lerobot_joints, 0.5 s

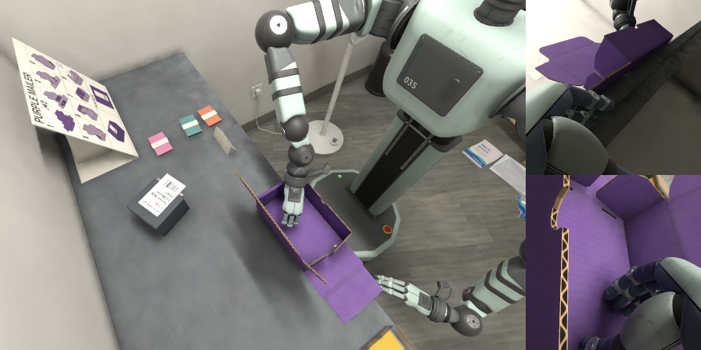R joints 92 18 51 102 18 25 -71, 464 4 795, 7 -4 -100, 62 79 1, 41, tips 12 12 104, 18 65 105, 3 66 105, -10 66 102. L joints 7 48 106 45 -68 -67 -92, 335 306 708, 43 -64 -64, -37 52 -77, 81, tips 12 10 103, 18 -89 104, 3 -89 105, -11 -90 103. Torso joints 744. Base. Camera 689 197 1510, -27 -43 -86, -85 53 0
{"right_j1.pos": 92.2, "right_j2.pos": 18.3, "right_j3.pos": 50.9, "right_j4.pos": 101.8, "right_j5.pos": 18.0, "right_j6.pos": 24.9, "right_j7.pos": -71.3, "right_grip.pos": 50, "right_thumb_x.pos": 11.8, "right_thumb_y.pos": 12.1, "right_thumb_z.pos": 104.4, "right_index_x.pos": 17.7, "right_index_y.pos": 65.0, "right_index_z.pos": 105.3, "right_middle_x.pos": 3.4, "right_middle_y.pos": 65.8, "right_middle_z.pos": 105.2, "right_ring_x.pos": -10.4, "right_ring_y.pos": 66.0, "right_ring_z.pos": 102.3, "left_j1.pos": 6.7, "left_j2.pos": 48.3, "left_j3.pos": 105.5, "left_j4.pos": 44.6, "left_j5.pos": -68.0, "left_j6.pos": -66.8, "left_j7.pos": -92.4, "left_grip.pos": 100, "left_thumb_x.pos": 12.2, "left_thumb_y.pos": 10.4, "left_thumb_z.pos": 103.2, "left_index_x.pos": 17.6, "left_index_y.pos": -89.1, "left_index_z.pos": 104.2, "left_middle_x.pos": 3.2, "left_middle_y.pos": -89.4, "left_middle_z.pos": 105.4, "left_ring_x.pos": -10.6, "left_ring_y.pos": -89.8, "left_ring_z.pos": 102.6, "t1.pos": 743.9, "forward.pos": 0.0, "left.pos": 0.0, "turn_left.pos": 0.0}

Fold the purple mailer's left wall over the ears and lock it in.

{"right_j1.pos": 91.1, "right_j2.pos": 18.2, "right_j3.pos": 50.3, "right_j4.pos": 101.0, "right_j5.pos": 16.7, "right_j6.pos": 25.3, "right_j7.pos": -72.4, "right_grip.pos": 33, "right_thumb_x.pos": 16.8, "right_thumb_y.pos": 19.1, "right_thumb_z.pos": 104.4, "right_index_x.pos": 17.7, "right_index_y.pos": 69.0, "right_index_z.pos": 105.3, "right_middle_x.pos": 3.4, "right_middle_y.pos": 66.1, "right_middle_z.pos": 105.2, "right_ring_x.pos": -10.4, "right_ring_y.pos": 66.1, "right_ring_z.pos": 102.2, "left_j1.pos": 11.0, "left_j2.pos": 46.5, "left_j3.pos": 110.7, "left_j4.pos": 39.1, "left_j5.pos": -61.2, "left_j6.pos": -77.0, "left_j7.pos": -92.1, "left_grip.pos": 100, "left_thumb_x.pos": 12.2, "left_thumb_y.pos": 10.7, "left_thumb_z.pos": 103.4, "left_index_x.pos": 17.6, "left_index_y.pos": -89.3, "left_index_z.pos": 104.2, "left_middle_x.pos": 3.2, "left_middle_y.pos": -89.6, "left_middle_z.pos": 105.4, "left_ring_x.pos": -10.5, "left_ring_y.pos": -88.9, "left_ring_z.pos": 102.5, "t1.pos": 743.2, "forward.pos": 0.2, "left.pos": 0.0, "turn_left.pos": 0.0}
